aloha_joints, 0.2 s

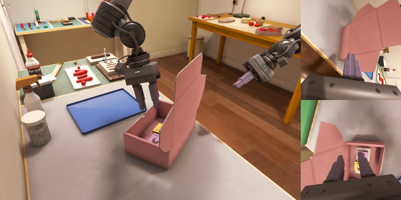R joints 26 27 -21 88 -84 -47 -65, 523 -195 228, 25 26 -93, -14 -94 -30, 36. L joints 41 62 -108 119 19 -8 -89, 331 102 218, 46 -73 -50, -34 -67 66, 0. Torso joints 684. Base. Camera 1064 -111 580, -84 -13 -52, -15 99 0
[0.719, 1.086, -1.893, 2.075, 0.327, -0.138, -1.551, 0.00, 0.454, 0.465, -0.358, 1.542, -1.458, -0.814, -1.139, 0.39, 0.684, 0.000, 0.000, 0.000]

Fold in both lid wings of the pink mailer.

[0.657, 1.064, -1.891, 2.117, 0.396, -0.230, -1.485, 0.00, 0.753, 0.571, -0.745, 1.417, -1.465, -0.615, -0.880, 0.39, 0.683, 0.000, 0.000, 0.000]
